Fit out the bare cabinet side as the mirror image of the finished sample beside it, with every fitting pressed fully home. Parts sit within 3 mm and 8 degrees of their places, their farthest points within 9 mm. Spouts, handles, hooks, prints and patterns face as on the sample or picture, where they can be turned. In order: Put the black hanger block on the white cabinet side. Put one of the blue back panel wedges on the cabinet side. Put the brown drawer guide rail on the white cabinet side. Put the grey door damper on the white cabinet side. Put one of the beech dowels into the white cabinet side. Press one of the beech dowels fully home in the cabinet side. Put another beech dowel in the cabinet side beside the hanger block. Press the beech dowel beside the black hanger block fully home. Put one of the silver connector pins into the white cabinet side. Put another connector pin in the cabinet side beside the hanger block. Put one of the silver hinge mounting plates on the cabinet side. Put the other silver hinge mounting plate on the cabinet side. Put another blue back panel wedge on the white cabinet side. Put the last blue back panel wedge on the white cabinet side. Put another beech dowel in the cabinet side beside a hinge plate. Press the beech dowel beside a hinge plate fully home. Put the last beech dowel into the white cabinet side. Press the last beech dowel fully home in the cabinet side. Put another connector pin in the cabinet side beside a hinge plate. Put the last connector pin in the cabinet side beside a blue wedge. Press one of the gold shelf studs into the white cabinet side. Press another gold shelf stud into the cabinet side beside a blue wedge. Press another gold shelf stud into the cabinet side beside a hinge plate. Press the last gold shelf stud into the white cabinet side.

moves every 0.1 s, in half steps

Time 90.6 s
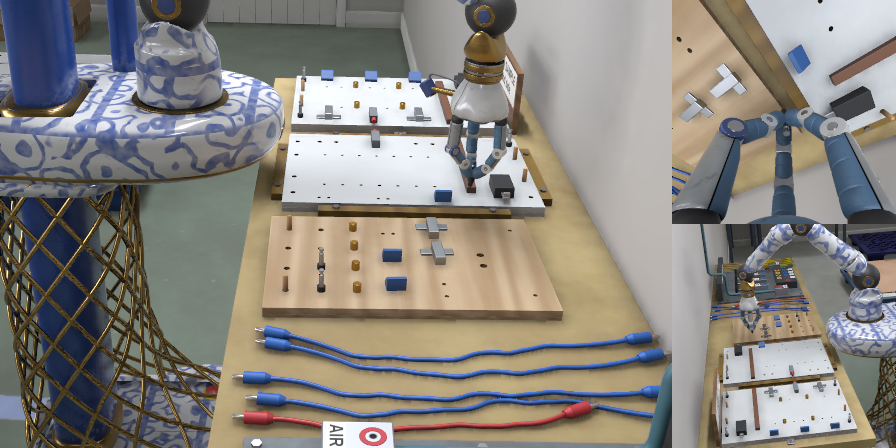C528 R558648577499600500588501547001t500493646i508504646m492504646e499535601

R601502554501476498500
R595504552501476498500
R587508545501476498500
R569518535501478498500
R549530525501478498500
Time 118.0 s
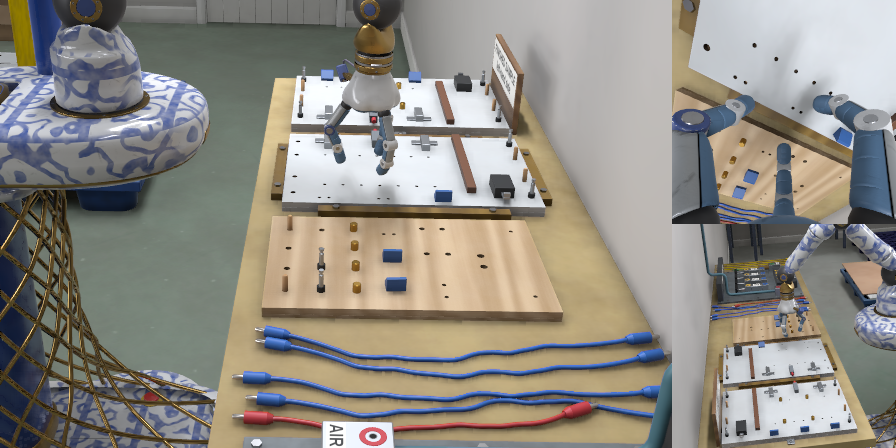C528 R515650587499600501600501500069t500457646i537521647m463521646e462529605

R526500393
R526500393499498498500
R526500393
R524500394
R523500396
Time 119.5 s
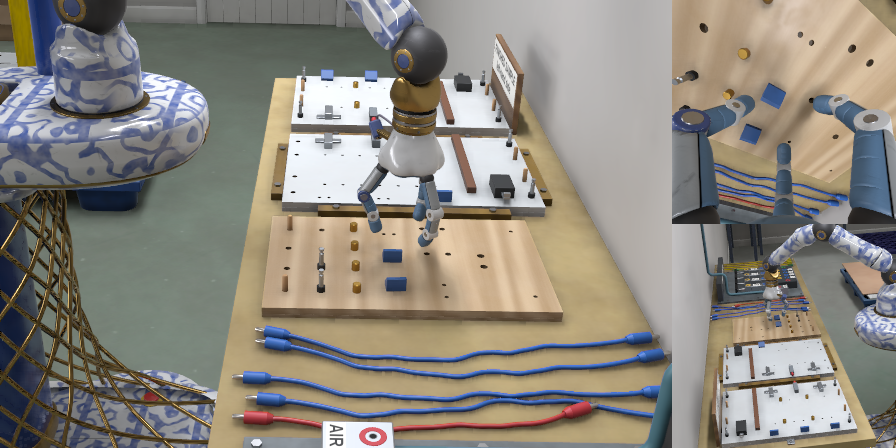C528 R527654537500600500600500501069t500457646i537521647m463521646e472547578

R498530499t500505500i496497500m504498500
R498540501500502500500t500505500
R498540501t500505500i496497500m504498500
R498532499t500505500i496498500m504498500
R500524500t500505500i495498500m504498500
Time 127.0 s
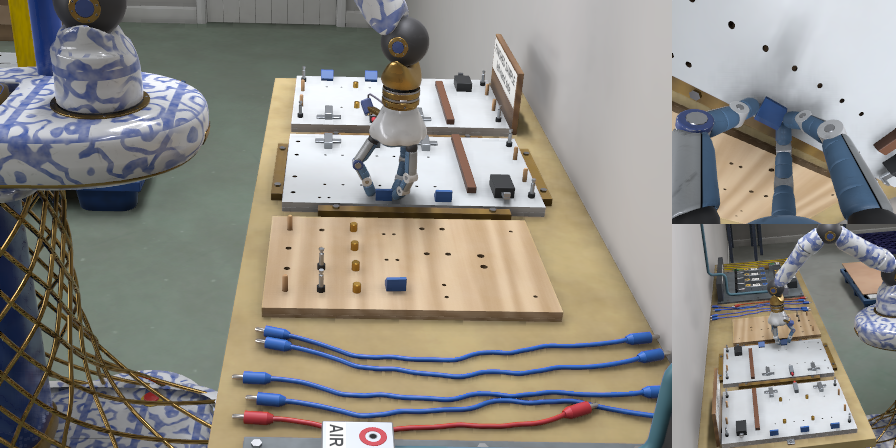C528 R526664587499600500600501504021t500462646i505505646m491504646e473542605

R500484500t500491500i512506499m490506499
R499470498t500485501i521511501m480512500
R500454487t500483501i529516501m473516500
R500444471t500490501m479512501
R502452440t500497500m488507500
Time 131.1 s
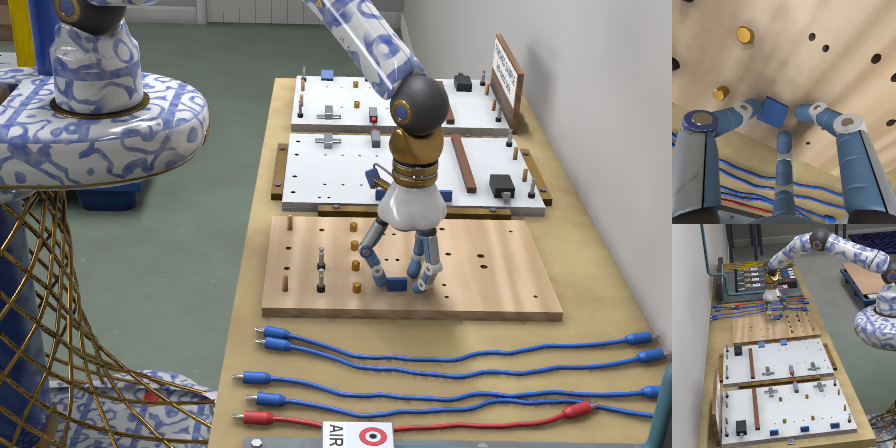C528 R527664517500600500600500506037t500465647i518511646m481511646e474560564

Ri496498500m504497500
Ri496498500m504497500
Ri496498500m504498500
Ri496497500m504498500
Ri496497500m504498500
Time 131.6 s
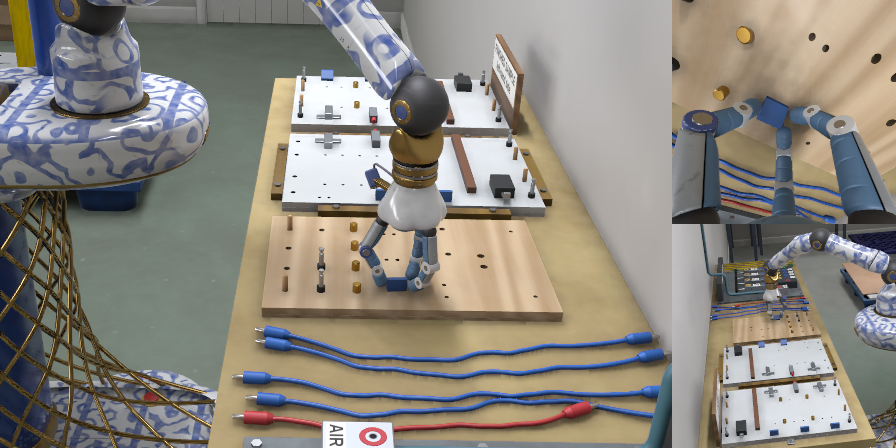C528 R527664517500600500600500506028t500465647i513508647m487508647e474560564

Ri496497500m504497500
Ri495498500m504497500
Ri495498500m504497500
Rt500502499i499500499m501500499
Rt500508498i493495495m508496495
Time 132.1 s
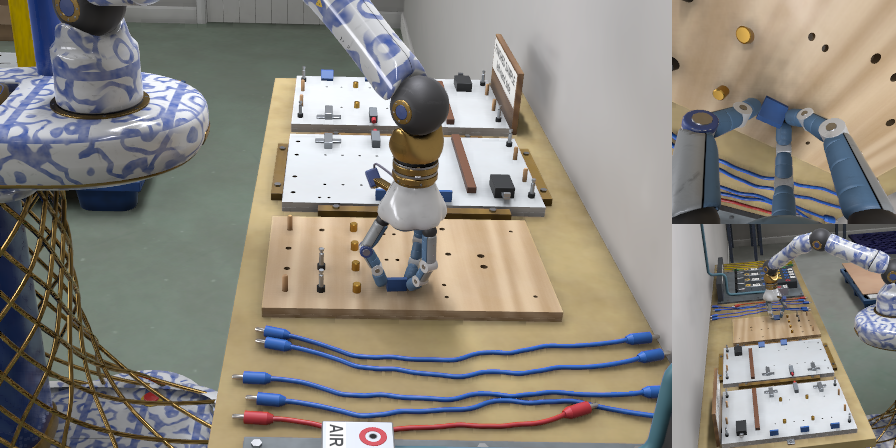C528 R527664517500600500600500506022t500464647i508505647m490505647e474560564

Rt500515496i486491490m515491490
Rt500519493i481488486m519488486
R500498500i483489488m516489489
R500488500t500519493i484489488
R500474500t500518494m515489489
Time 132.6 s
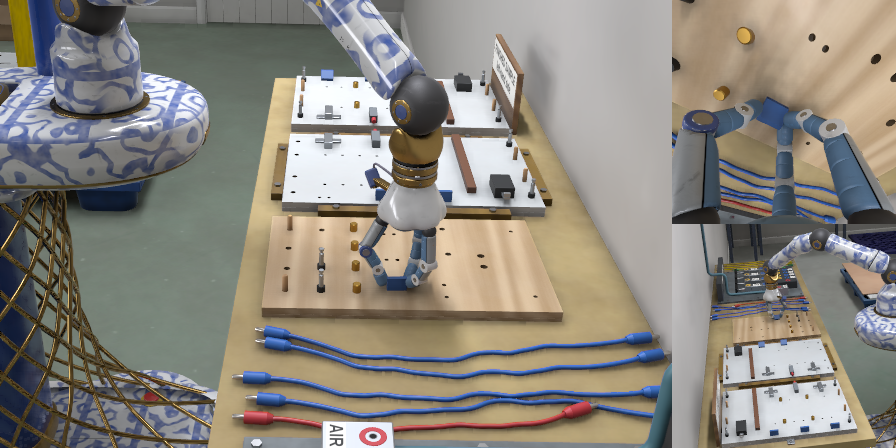C528 R527663517500600500600500506016t500467646i506505645m494505645e474560565

R498456506i484488488
R495444517
R484444545499502502500
R473452575
R465470596502502501500i485487488m514488489
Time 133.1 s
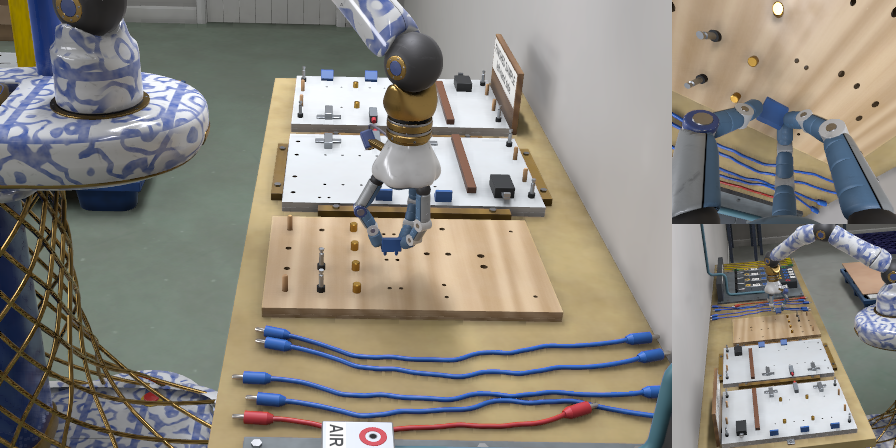C528 R524651526500600499600500506016t500467646i506505645m494505645e470547572

R460486603502504501500
R459498607
R461500609499502502500
R461500607499502502500e478458564
R461500607501502502500e477462562
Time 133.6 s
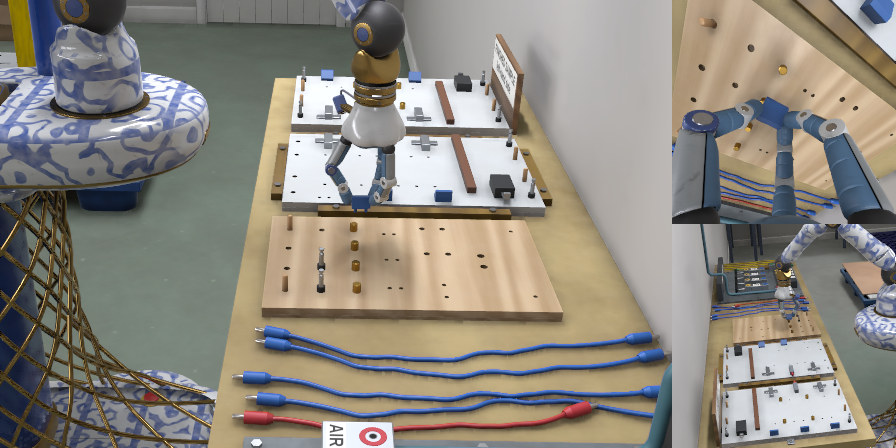C528 R515649551501600499600499504016t500467646i506504645m494505645e463532588

R461500607501504502500i486486488m514487489e474466557
R460500605e472470552
R462502599502502501500e475474549
R466506590502502501500e478482544
R474518572e493494531
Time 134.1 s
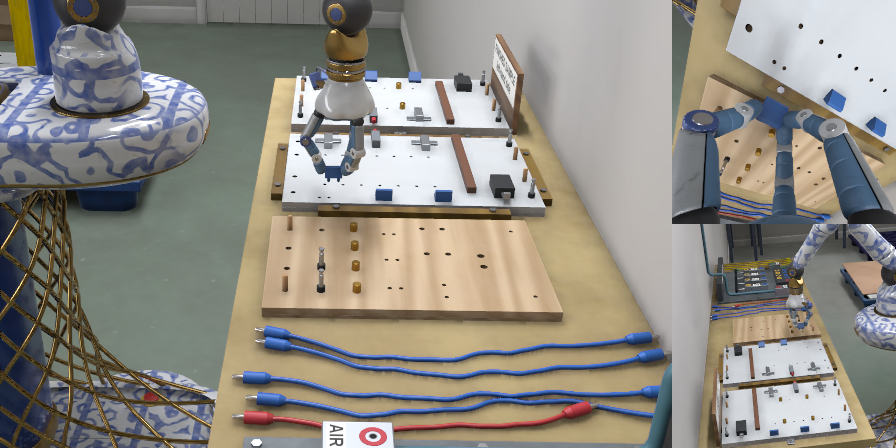C528 R504650580501600500600499501016t500466646i506504645m494504645e456524602

R482530551499502502500m513487490
R490532526
R497528510502502501500
R500516500i487486489
hold
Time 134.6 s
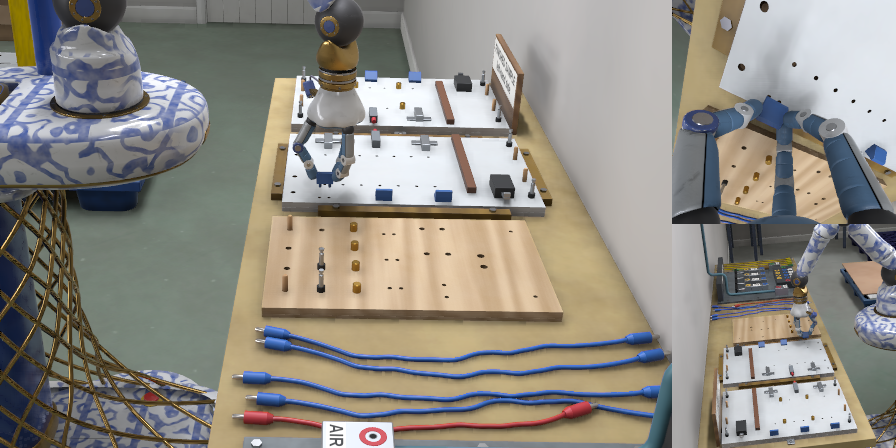C528 R501657587500600500600500499016t500466646i506504645m494504645e459527604

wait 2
Rm512487490
R500502500
R498510499500498500500
R498520499
R498520499499498502500
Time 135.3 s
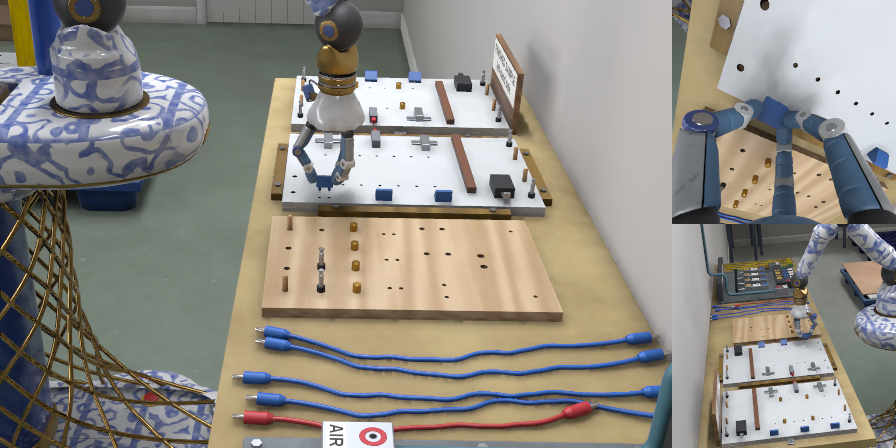C528 R501659587500600500600500500016t500466646i506504645m494504645e460528604

R500516500
R500512500i488485489m511487490
R499512498
R499508498
Rt500519493m510487491
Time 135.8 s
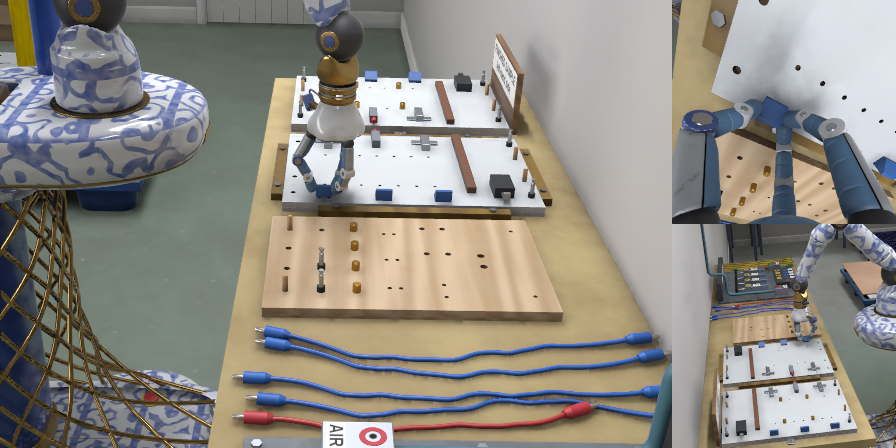C528 R501662587499600500600501501016t500466647i506504645m494504645e463530603

R500500500
hold
Rt500526490i485483486m514485488
R500506500t500535483i474479474m525480476
R500512500t500537481i473478472m526480474
R500516500m526479474
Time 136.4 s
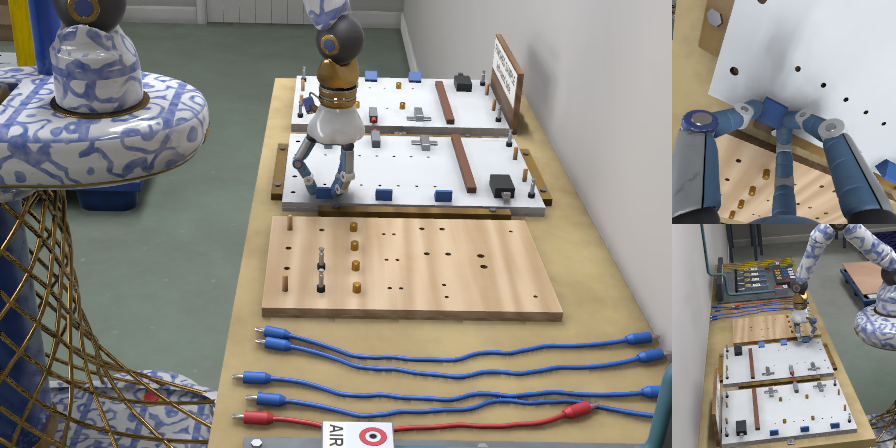C528 R501664587499600500600501501015t500467646i506504645m495504645e463531603

R498518499t500534484i473477472
R500524500
R500530500t500532486i468481469m531481470
hold
hold
Rt500532486
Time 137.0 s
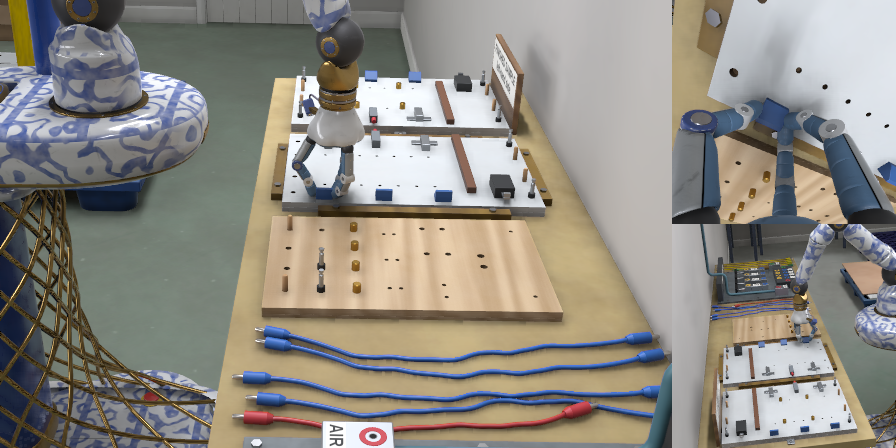C528 R501664587498600500600502500015t500467645i505505644m495505644e465532603

hold
R500524500t500525491i475484479m524485480
R500512500t500509497i491494494m509494494
R500498500t500499500i500500501m500500501
R500496500t500499500i501500500m499500500
Rt500499500i501501500m499501500
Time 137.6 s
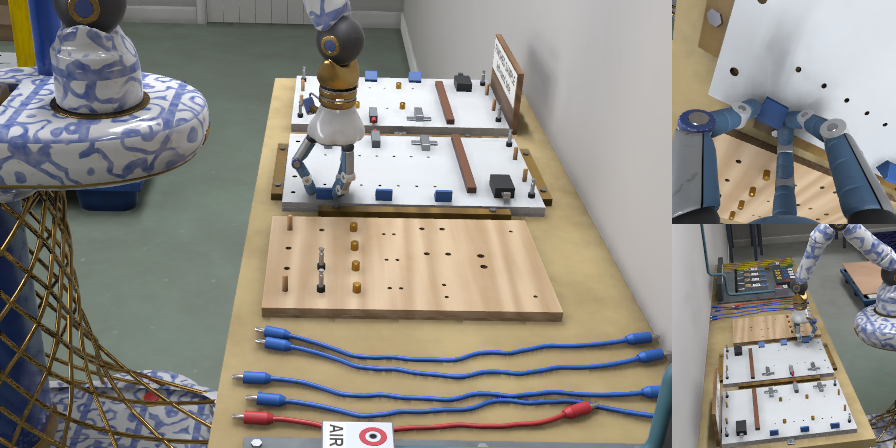C528 R501664587499600500600501501019t500464646i507506646m493506645e464531603

Rt500499500i501501499m499501499
R500498500t500495500i506503500m494503500
R500490500t500487501i517508501m483509501
R500482500t500483501i527514502m473514502
R500472500t500488500i523512501m477512501
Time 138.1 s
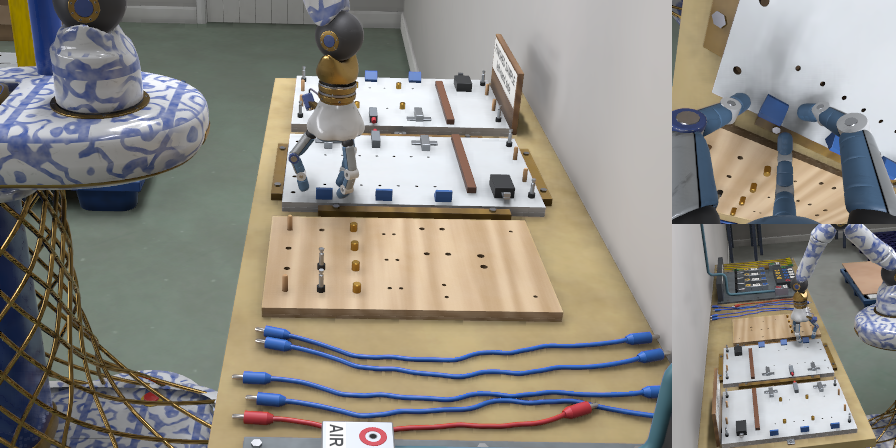C528 R501661587499600500600501501058t500450647i526516647m475516646e462530603

R500466500t500496500i515508500m485507500
R500476500t500501500m493503500
Rt500503500
Rt500504500
R500500500t500505500i501500500
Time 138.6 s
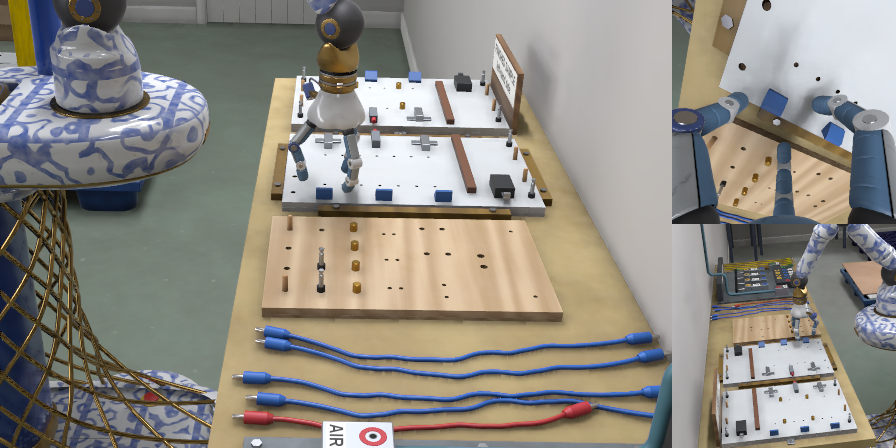C528 R501657587499600500600501501072t500451646i536521646m464521647e459527604

Rt500505500
R499494498t500504500i496497500m504497500
R497484495t500508500i491495500m509495500
R490476484t500512500i490494500m510494500
R482472469t500512500i490494500m510494500
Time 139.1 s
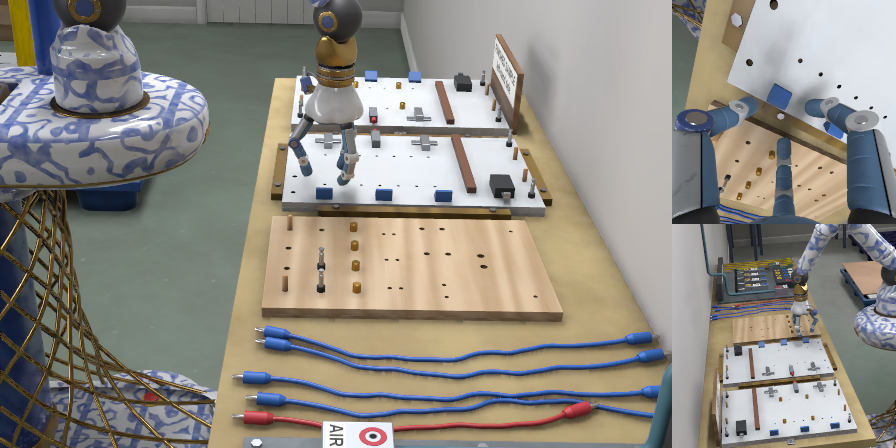C528 R500654585499600500600501501051t500463646i528516647m472516647e457525603

R472476454t500512500i491495500m509495500
R462484438501500498500t500512500i496498500m504498500
R457492428t500505500i496498500m504498500
R454496423t500505500
R458500431t500504499i493496498m507496498
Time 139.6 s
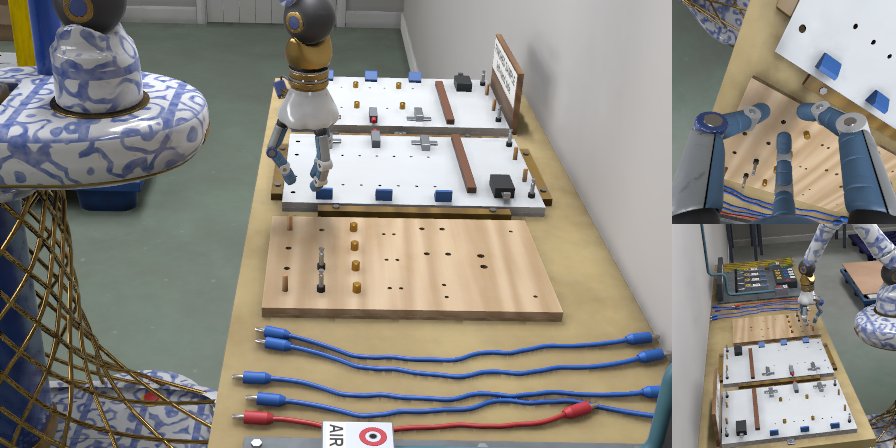C528 R489651568500600500600500501032t500475646i521512647m480512647e451521594

R464504441t500501500i499499500m501499500
R472510456t500501500
R482516469498502499500i502501501
R491516483
hold
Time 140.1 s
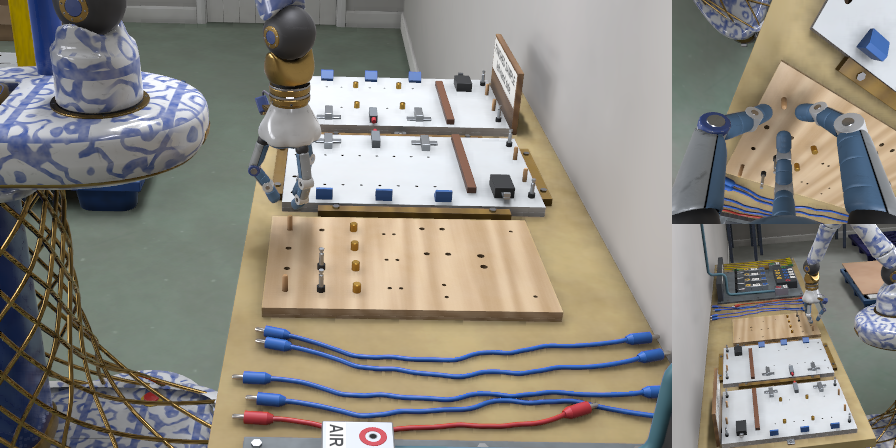C528 R484654559500600500600500500029t500477646i520511647m481511647e451522587

R500502500
hold
hold
R500512500t500504500i496498500m504498500
R502526501
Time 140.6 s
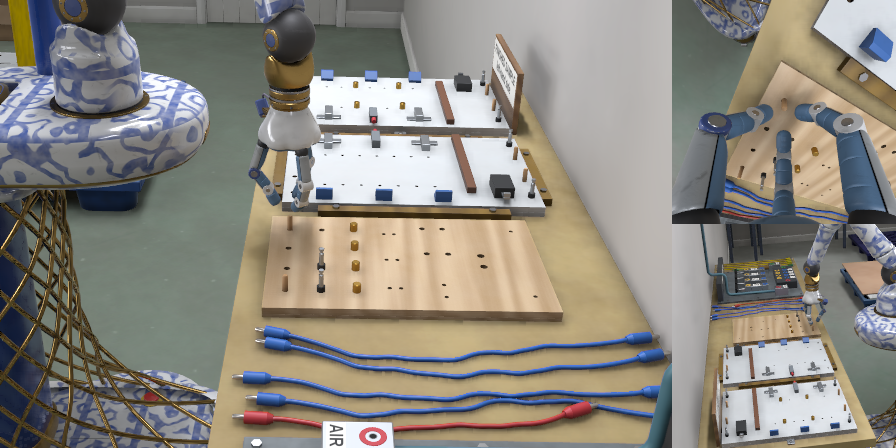C528 R484655559501600499600499500026t500479646i518510647m482510647e451522587

R502536501501500502500t500504500i495498500m505498500
R500536500t500504500i495497500m505497500
R498530499t500504500i496497500m504497500
R499520502t500504500i495497500m505497500
R500510500t500504500i495497500m505497500
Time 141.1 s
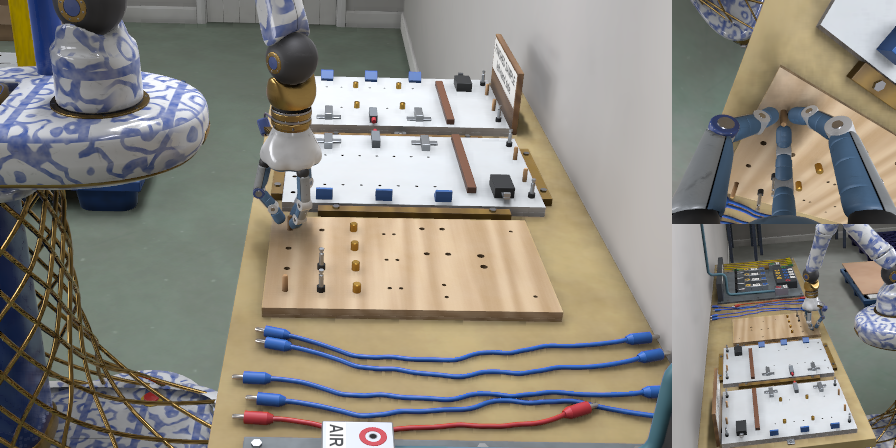C528 R484663559499600500600501500012t500485646i512507647m488507647e457527584

Rt500504500i495497500m505497500
Rt500504501i495497500m505497500
Rt500504500i495497499m505497499
Rt500502499i496498498m504498498
Rt500505496i491495494m508495494
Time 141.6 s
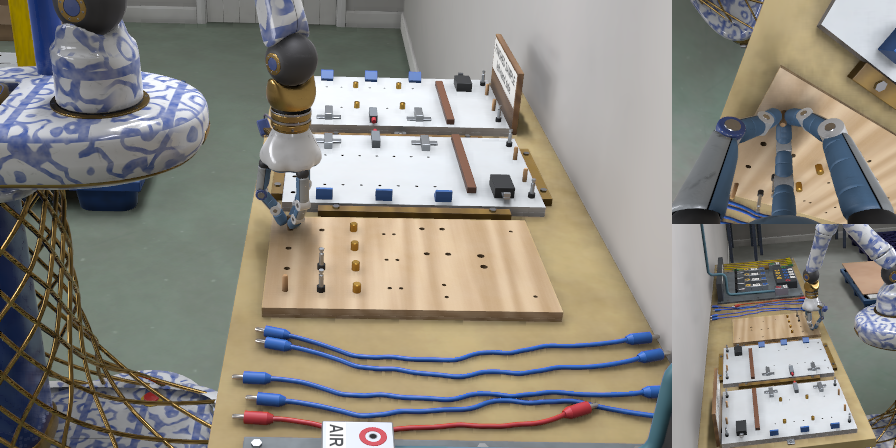C528 R484663559499600500600501500004t500488647i508505648m492505648e457527583

Rt500509494i487493491m513493491
hold
R500498500
R500488500
R499474502
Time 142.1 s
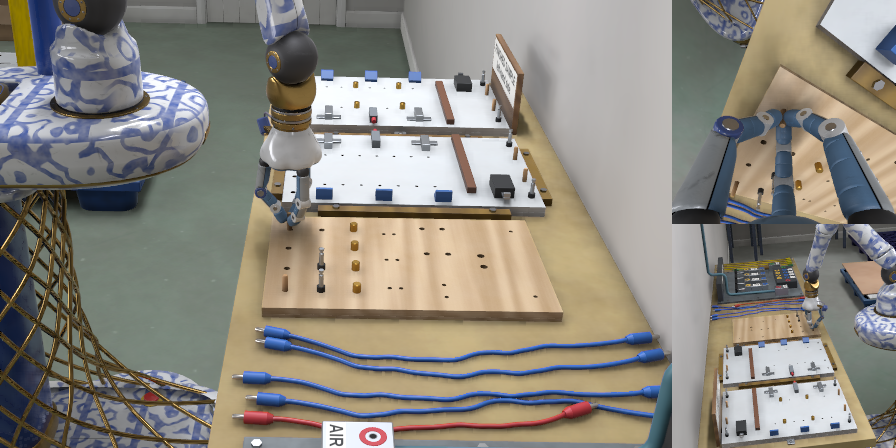C528 R484661559499600500600501500003t500489646i507504646m493504646e457527584

R500458508
R501446517
R501446544
R500454575
R499470598
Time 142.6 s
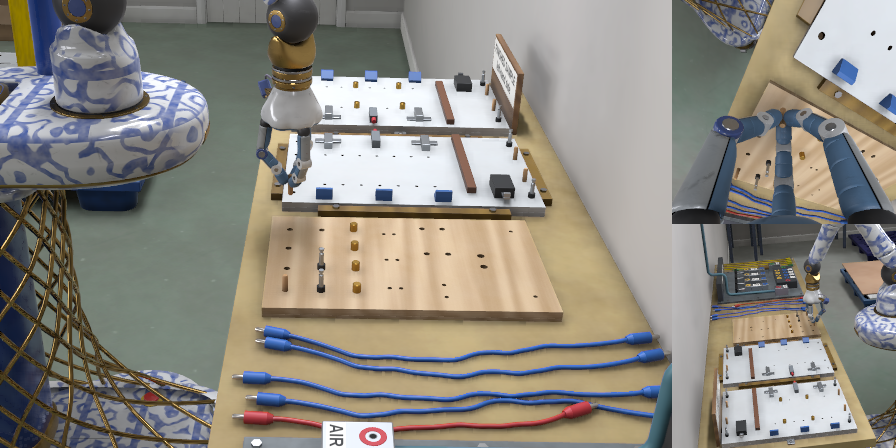C528 R484649571500600500600500500003t500489646i507504646m493504646e448519593

R499486606e479484563
R500496611
R500500611
R498500610
R500500611
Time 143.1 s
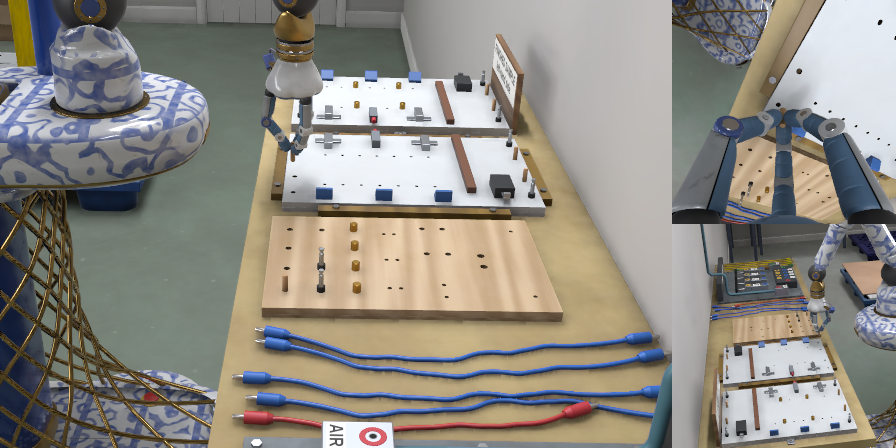C528 R484648600500600500600500500003t500489646i507504646m493504646e443516608

R500500611
R500500609
R500502602
R499508594500500500500
R499520573
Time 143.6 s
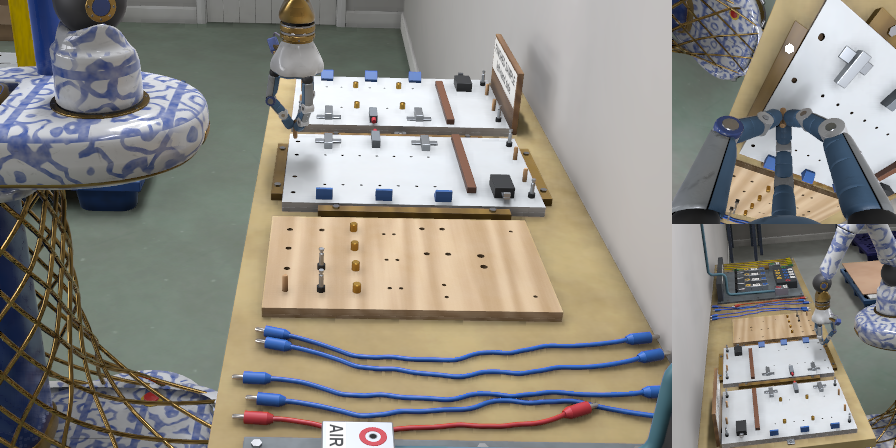C528 R484650626500600499600500500003t500489646i507504646m493504646e441518621

R499530552
R500532527
R502526509
R500514500
hold
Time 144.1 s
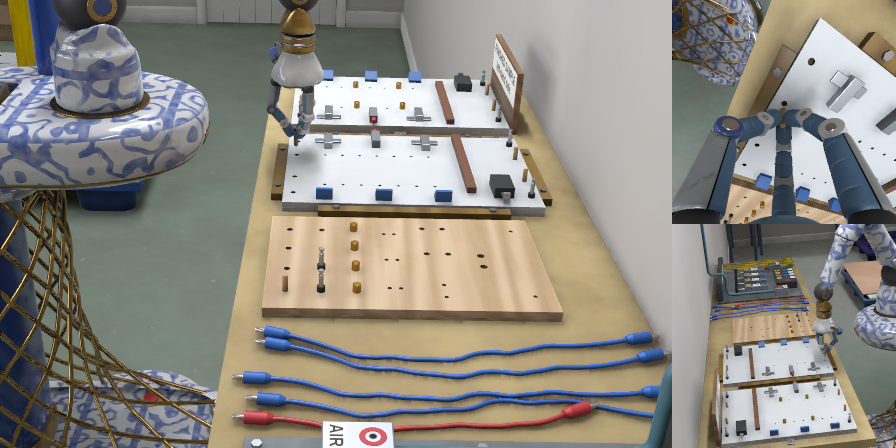C528 R484656632500600500600500500003t500489646i507504646m493504646e446522627

hold
hold
R502512499
R504522499501500502500
R504522501i489493493m511493493
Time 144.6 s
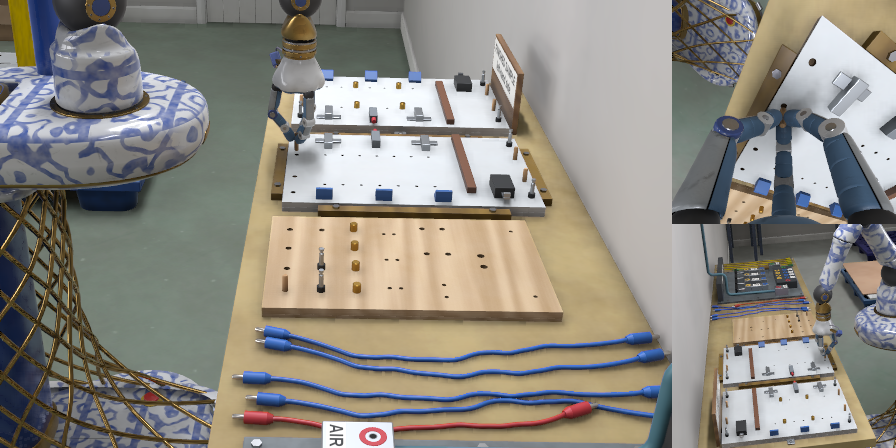C528 R485659631499600500600501500003t500489646i507504646m493504646e448523627

R502514501
R498512499
R498512499
R500508500
hold
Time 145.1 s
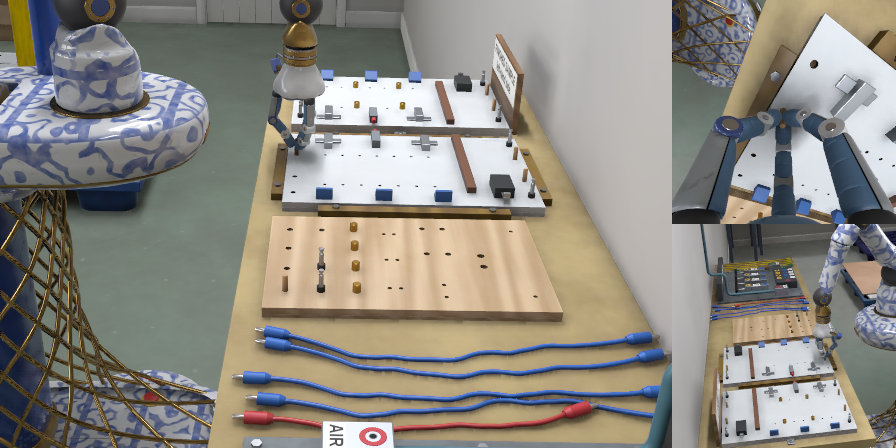C528 R485661631499600500600501500002t500489646i507504646m492504646e451525627

hold
Rt500504498i494496497m506497497
Rt500500501i499500500m501500500
Rt500499500i501501500m499500500
Rt500499500i501501500m499501500
Rt500498499i502501499m498501499
Rt500497500i502501500m498501500
Rt500497500i502501500m498501500
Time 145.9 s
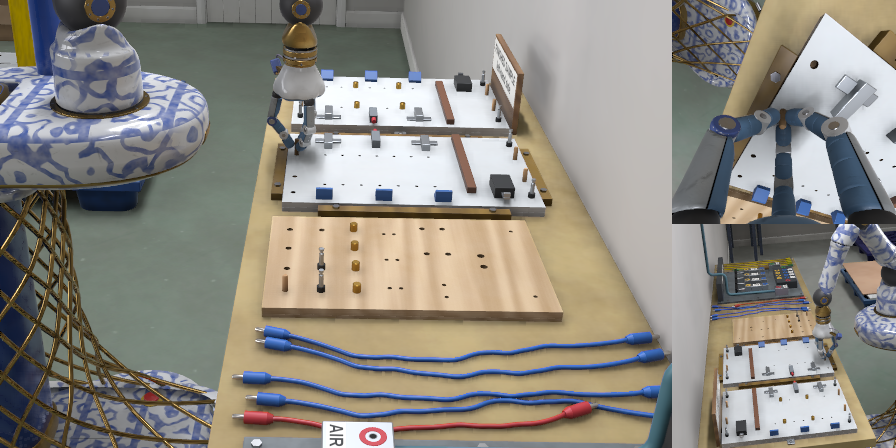C528 R485662631499600500600501500008t500486646i510505646m490505646e451525627

Rt500499500i504502500m497502500
R500494500i503502500m497502500
R500482500501500498500
R504474499
R507472498
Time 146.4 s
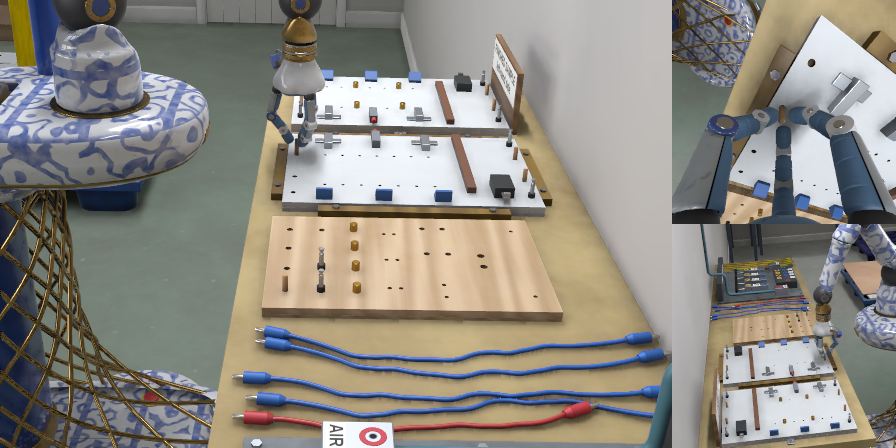C528 R485658632500600501600500500014t500485646i513507646m487507646e448523626

R507478498m500501500
R504488499
hold
hold
hold
Rt500504500i496498500m504498500
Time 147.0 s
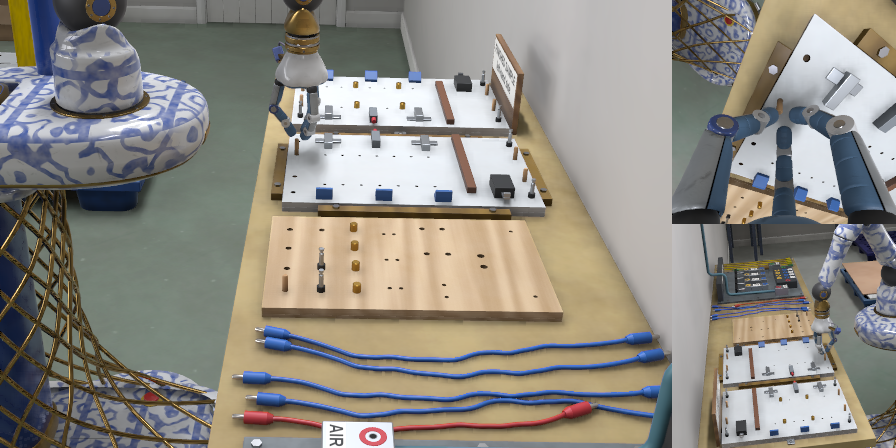C528 R486656631500600501600500500015t500485646i513507646m487508646e447522626

hold
Rt500504501i496498500m504497500
Rt500504501i496498500m504497500
Rt500504500i496498500m504497500
Rt500505500i496498500m504498500
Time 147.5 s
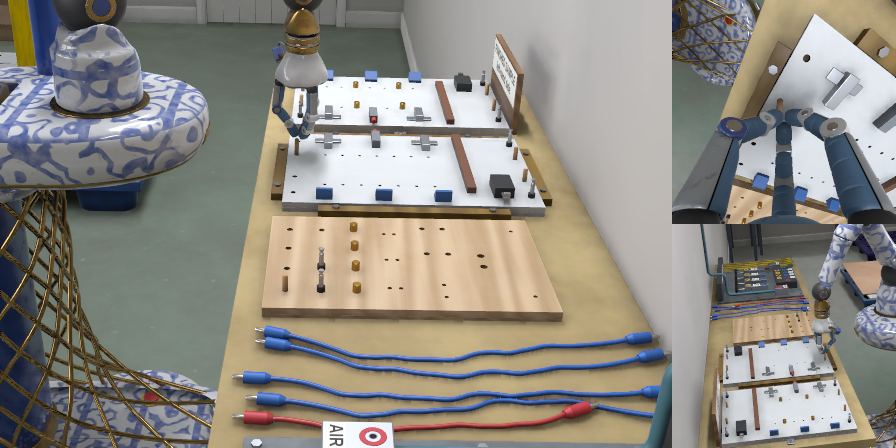C528 R486656631500600501600500500002t500491647i508505647m492504647e447522626

hold
Rt500506497i493496496m507496496
R500502500t500505498i494496497m506496497
R500504500t500505498
R498508499
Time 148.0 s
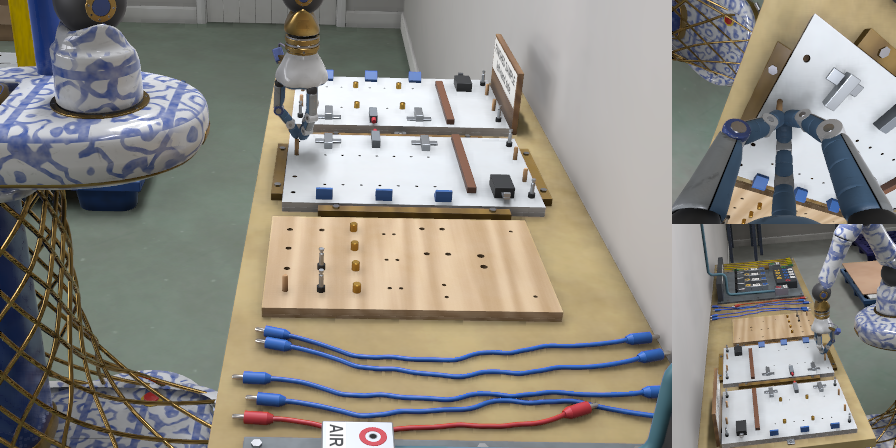C528 R486656631500600501600500500000t500493647i507504647m493504647e447522626

R496516499
R494522498
R496528501t500509495i487492492m513492492
R498528499t500516491i480488485m520488485
R498532499t500516490i478486483m522486483
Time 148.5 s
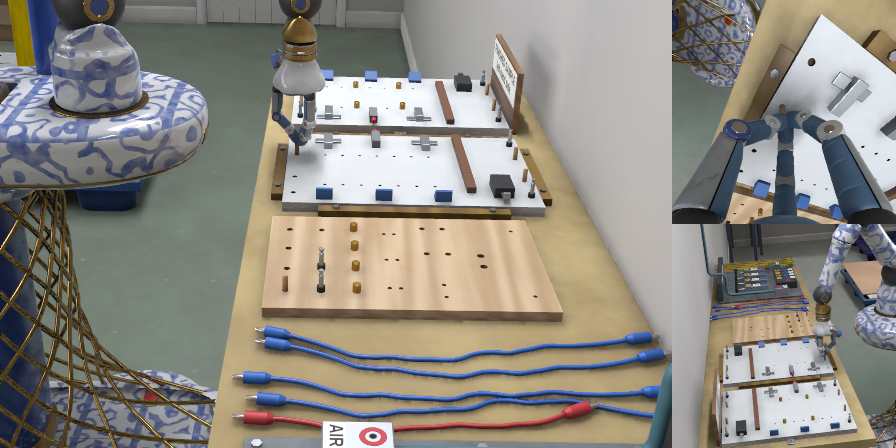C528 R485659631500600501600500500000t500497644i506506647m494506647e449524626

R498532499t500513492
R500532500498500499500i479486483m521486483
Rt500508496i483487487m517487487
Rt500504499i488490492m512490492
Rt500500502i493492496m507492496
R504520499t500498502i495494496m505494496
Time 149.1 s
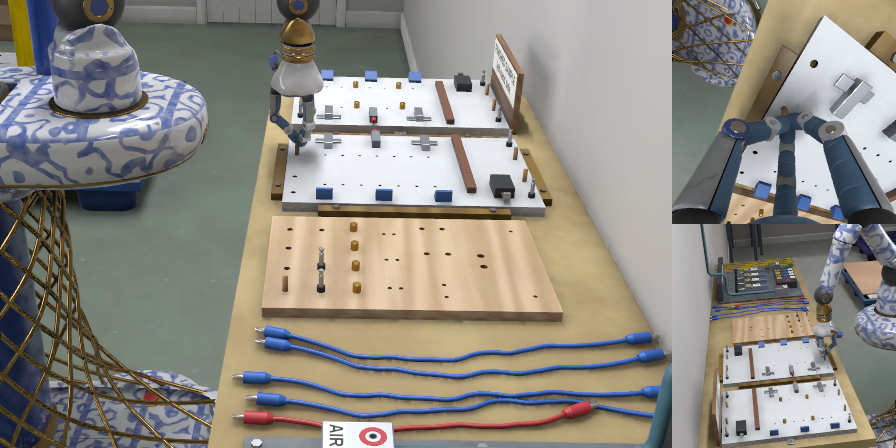C528 R484660631500600500600500500000t500499642i505508647m495508647e449524627

R506504500t500490504i502498498m498497498
R506490500t500482504i511502499m489502499
R502478499t500481504i513505500m487505500
R501464490t500485502
R500456473t500494501i507503501
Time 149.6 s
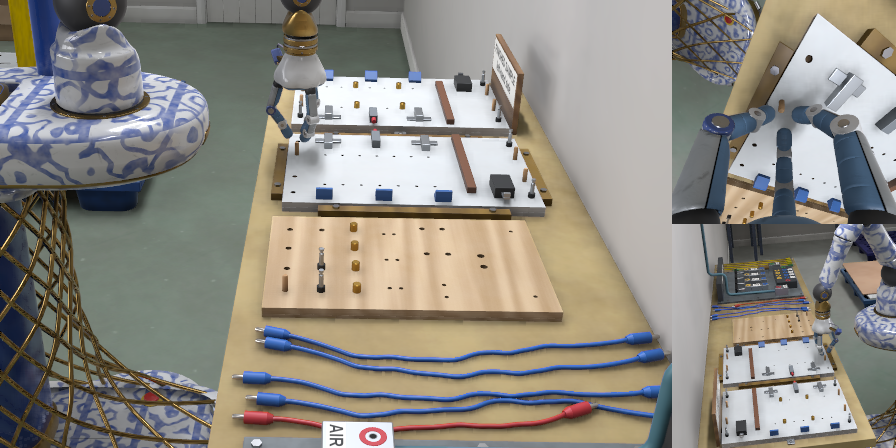C528 R485655631500600500600500500025t500479647i517510646m483510646e446522625

R499462448t500498500
R500480418
R501496400m499500500
R500502391500500500500e510496453
R498500389
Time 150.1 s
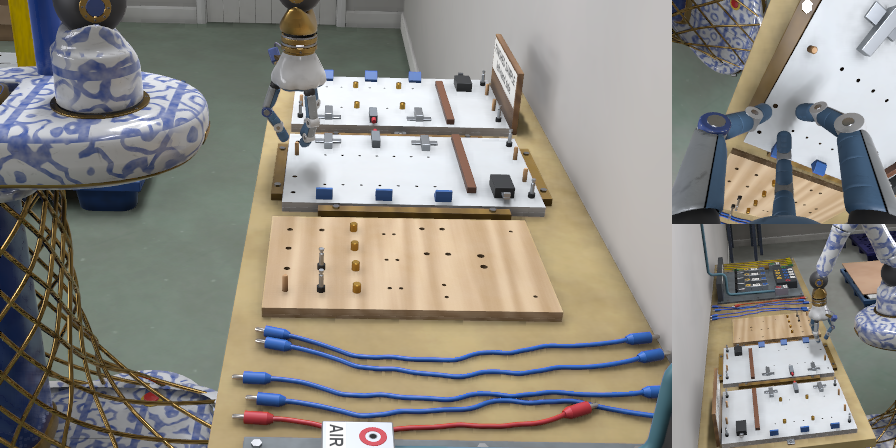C528 R485650610500600501600500500030t500477647i520511647m480511647e444518614

R498500389
R500500389
R500500389
R498500389
R499502387
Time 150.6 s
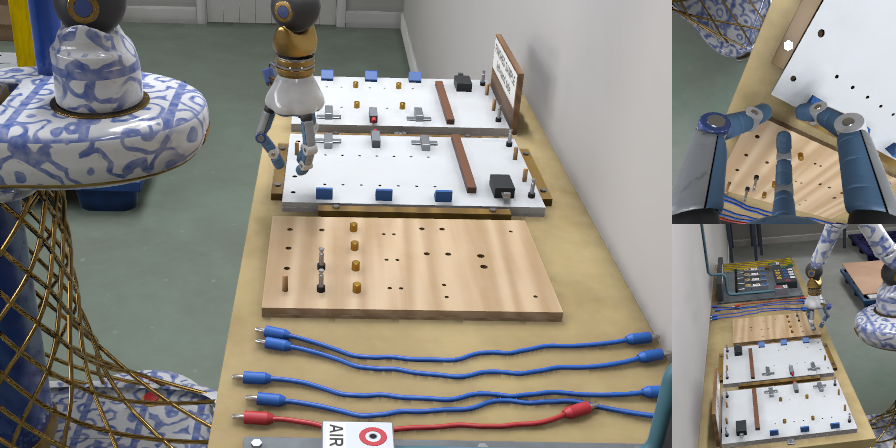C528 R485650581500600501600500500030t500477647i520511647m480511647e447518599

R501502387
R500500389
R500500391
R500500389
R500500389
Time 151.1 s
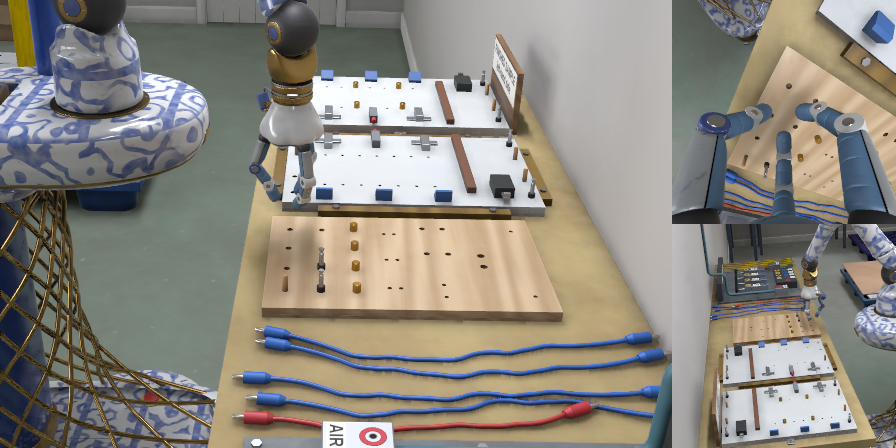C528 R485650554500600500600500500030t500477647i520511647m480511647e450522584

R498500389
R500500391
R498500395
R499502406e510528453
R499504420e510528459
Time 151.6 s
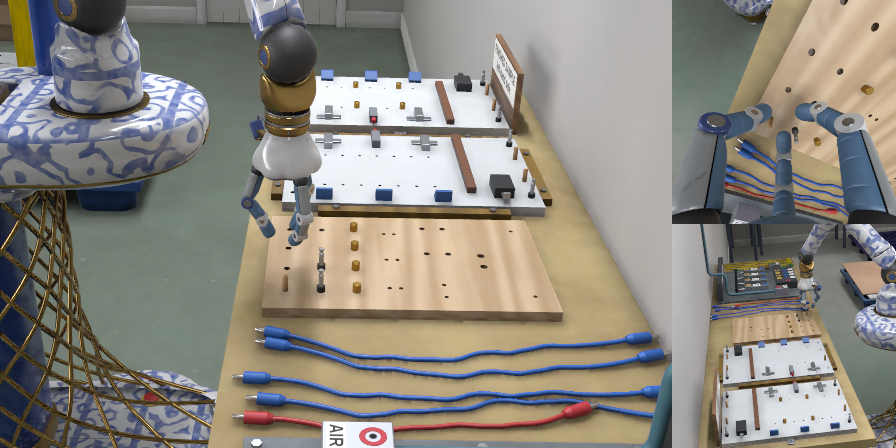C528 R484651524499600500600501500030t500477647i520511647m480511647e452529570

R502510440e508526467
R500516460e508522475
R500516479e507516483
R500510492501500498500e504506493
Re501502498
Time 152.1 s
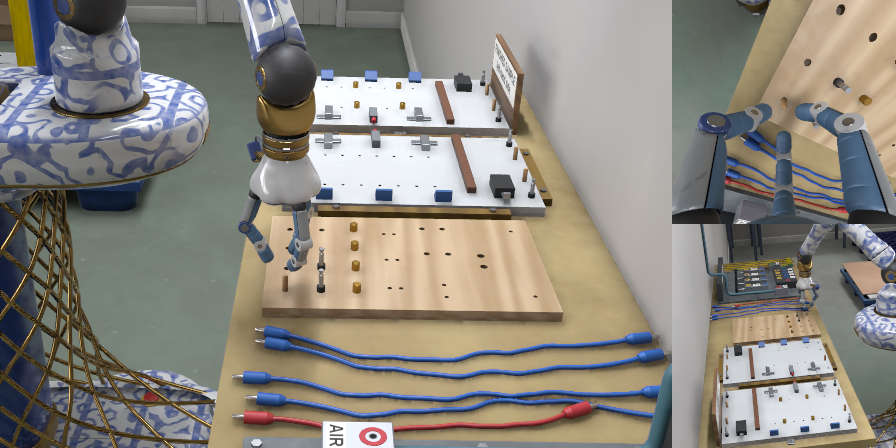C528 R484654514500600500600500500030t500477647i520511647m480511647e454534564

hold
hold
R499512502t500506500i495498500m505497500
R499526502498500499500
R499534502t500506500i495497500
